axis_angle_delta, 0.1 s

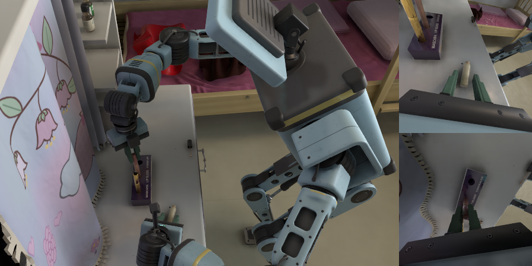R 568 16 871, -6 9 -99, -90 -44 2, 14. L 475 186 771, -26 -77 -59, -95 31 1, 34. Base. Camera 483 800 1805, -10 -67 -73, -99 13 2

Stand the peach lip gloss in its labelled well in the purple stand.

right position: -0.2 0.4 0.0; rotation: -0.87 -0.49 0.00 2.5; gripper: 0.4
left position: 0.0 -0.1 -0.2; rotation: 0.78 -0.61 0.17 0.1
base: 0.0 0.0 0.0
